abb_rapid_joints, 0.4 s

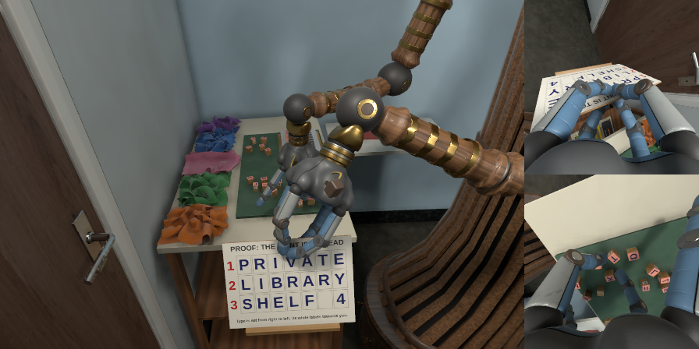R joints 25 16 -63 92 14 -99 98, 553 -10 849, 0 0 -100, 52 -85 0, 28, tips 0 -24 179, 146 0 158, 0 24 179, -146 0 158. L joints -49 -11 49 125 -19 -88 -141, 588 403 1028, 48 43 -76, 58 49 65, 4, tips 0 12 175, 11 0 175, 0 -12 176, -11 -1 176. Torso joints 557. Base. Camera 575 835 1484, 9 -83 -55, -100 -6 -8
T_ROB_R: MoveAbsJ [24.6,16.0,-62.9,91.7,14.2,-98.8,98.1], vmax, fine, tool0;
T_ROB_R: g_MoveTo 28.0;
T_ROB_R: Set_thumb [0.0,-24.0,179.3];
T_ROB_R: Set_index [145.7,0.0,157.9];
T_ROB_R: Set_middle [-0.2,23.6,178.7];
T_ROB_R: Set_ring [-145.7,0.0,157.6];
T_ROB_L: MoveAbsJ [-49.0,-11.1,48.9,125.2,-19.0,-87.7,-141.0], vmax, fine, tool0;
T_ROB_L: g_MoveTo 3.8;
T_ROB_L: Set_thumb [0.0,11.6,175.4];
T_ROB_L: Set_index [11.0,0.0,175.4];
T_ROB_L: Set_middle [-0.3,-11.8,175.6];
T_ROB_L: Set_ring [-11.0,-0.8,175.6];
Set_torso [556.9];
Set_base [0.0,0.0,0.0];

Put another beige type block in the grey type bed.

T_ROB_R: MoveAbsJ [23.2,16.8,-62.5,89.3,14.8,-96.9,98.5], vmax, fine, tool0;
T_ROB_R: g_MoveTo 28.1;
T_ROB_R: Set_thumb [0.0,-23.3,179.4];
T_ROB_R: Set_index [145.1,0.0,158.0];
T_ROB_R: Set_middle [-0.2,23.5,178.7];
T_ROB_R: Set_ring [-146.0,0.0,157.3];
T_ROB_L: MoveAbsJ [-49.1,-11.1,48.9,125.2,-19.1,-87.7,-141.0], vmax, fine, tool0;
T_ROB_L: g_MoveTo 0.0;
T_ROB_L: Set_thumb [-6.0,-10.3,159.5];
T_ROB_L: Set_index [-23.0,-18.1,145.4];
T_ROB_L: Set_middle [16.5,26.2,140.6];
T_ROB_L: Set_ring [22.1,14.1,147.6];
Set_base [0.1,-0.2,0.0];
